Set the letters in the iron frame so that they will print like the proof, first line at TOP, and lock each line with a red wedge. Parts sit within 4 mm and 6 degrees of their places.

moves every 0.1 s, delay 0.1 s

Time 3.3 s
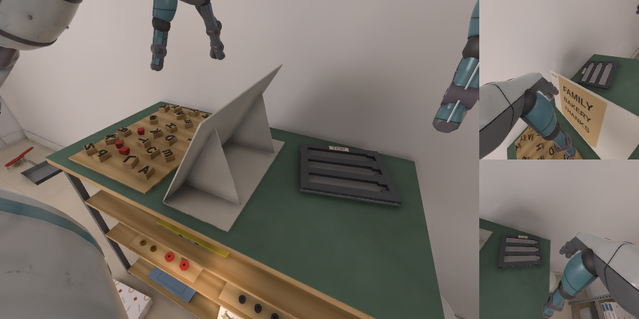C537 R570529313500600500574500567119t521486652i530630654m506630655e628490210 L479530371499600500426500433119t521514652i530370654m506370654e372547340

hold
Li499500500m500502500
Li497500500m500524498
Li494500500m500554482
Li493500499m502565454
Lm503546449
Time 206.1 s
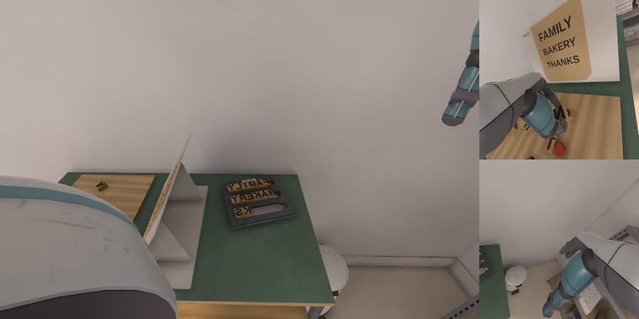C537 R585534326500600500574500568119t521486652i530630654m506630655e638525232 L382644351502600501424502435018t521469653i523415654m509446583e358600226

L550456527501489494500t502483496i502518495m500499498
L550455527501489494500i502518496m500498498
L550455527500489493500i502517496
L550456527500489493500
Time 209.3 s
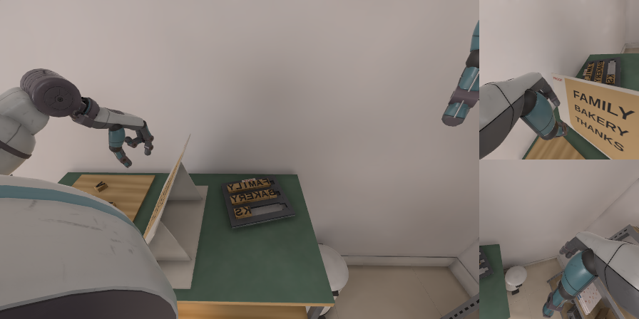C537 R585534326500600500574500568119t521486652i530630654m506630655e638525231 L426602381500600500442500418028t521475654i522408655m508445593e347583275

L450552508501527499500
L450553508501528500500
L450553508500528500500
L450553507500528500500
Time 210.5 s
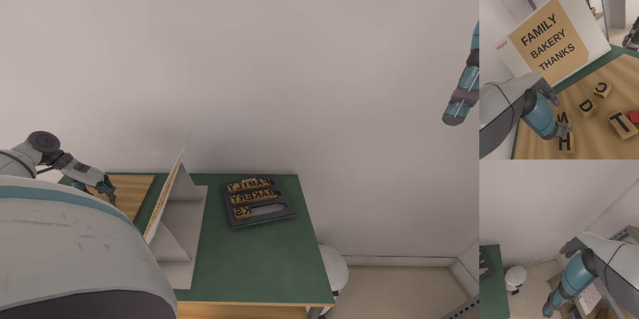C537 R585534326500600500574500568119t521486652i530630654m506630655e638525231 L377656387503600500400503500028t521476654i522408655m508445593e352594281

hold
R500500500
hold
hold
L501503502
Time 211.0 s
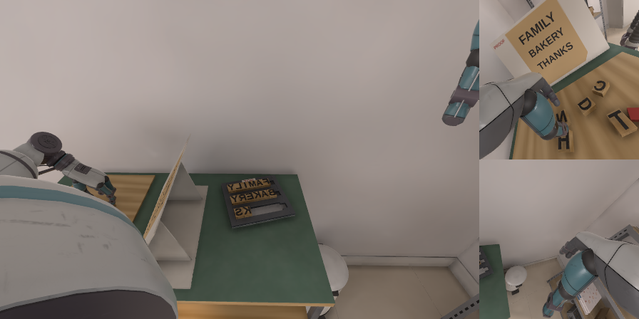C537 R585534326500600500574500568119t521486652i530630654m506630655e638525231 L377657387502600500400502500028t521476654i522408655m508445593e353594282

L503506503500501500500
L503511502
L501515501t500495500i500503500
L499516500t500492500i500506500
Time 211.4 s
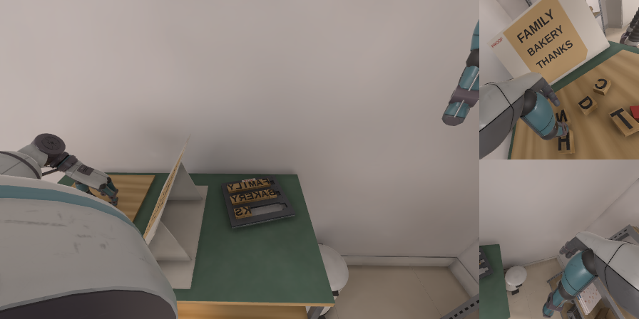C537 R585534326500600500574500568119t521486652i530630654m506630655e638525231 L378659388502600500400502501028t521476653i522408655m508445593e353595283

L499518499500500499500t500493500
L499518500i501506500
Lt501498499i501505499
Lt501493498i501509498m500500497
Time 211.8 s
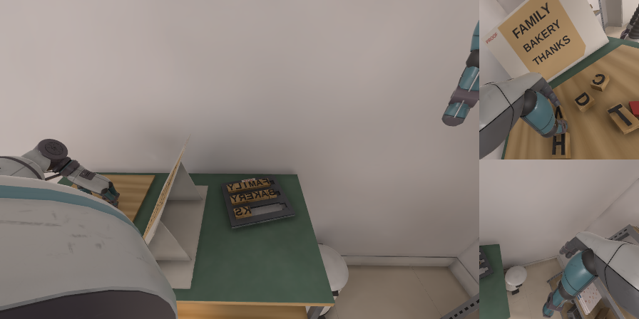C537 R585534326500600500574500568119t521486652i530630654m506630655e638525231 L378664388502600500400502501020t521470654i523413655m508445593e354597283

Lt501492498i501509498m500501496
Lt501490498i501509498m500500496
Lt501489498i501510498m500500496
L500499501i502511498m500500496
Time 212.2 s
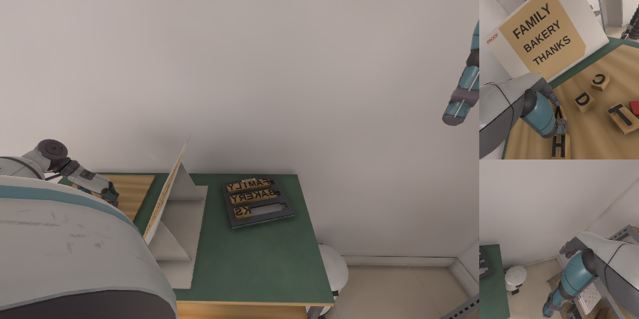C537 R585534326500600500574500567119t521486652i530630654m506630655e638525232 L378664388502600500400502501019t521470653i523414655m508446589e354597284

L500493501t501488498i502512498m500500496e497493500
L502482501500499500500t501487497i502513497m500500497
L509466502500495500500t501486497m500499497
L518455504500491500500t501485497i501514497m500499497
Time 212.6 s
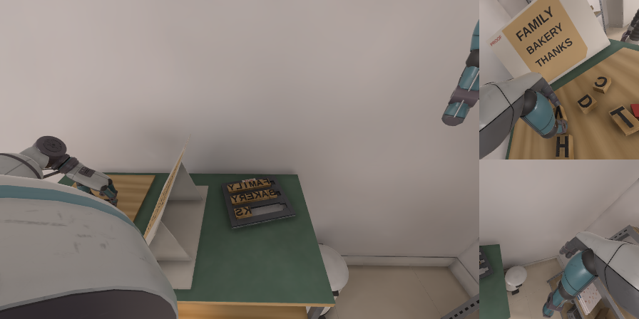C537 R585534326500600500574500568119t521486652i530630654m506630655e638525231 L379659388502600500400502500019t521470653i523415655m509445584e353595283

L531449507500487499500t501484496i501515496m500499497
L541449510501485498500m500500497e496493496
L547450512501483498500t501485497
L548450513501483497500i502514497
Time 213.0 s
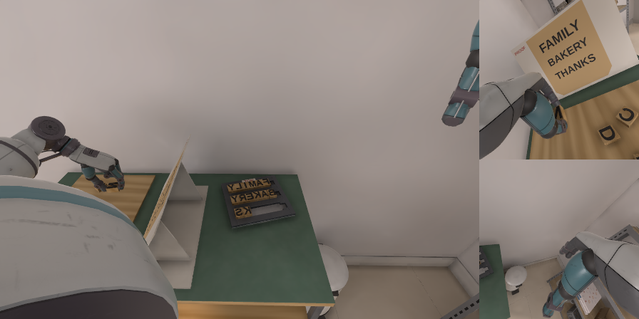C537 R585534326500600500574500568119t521486652i530630654m506630655e638525231 L392639392503600501402503482019t521469653i522415655m509444580e352593281

L548450513502483496500
L548450513502483496500
L548451512502483496500e499491510
L548450512501483495500t502486497m500499499
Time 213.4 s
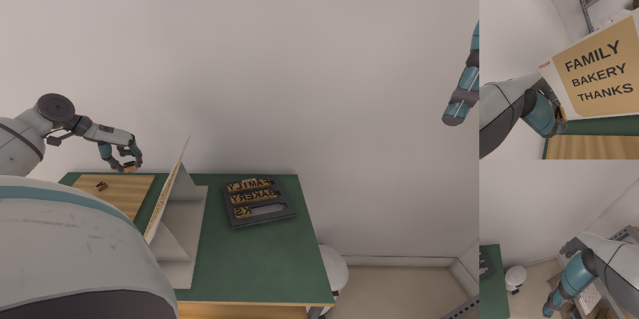C537 R585534326500600500574500568119t521486652i530630654m506630655e638525231 L411619397506600504409507459019t521469653i522415655m509445579e351590282

L547451512501483495500
L548451512501483496500t502487497i502513497
L550452512501483497500
L552454512500483497500
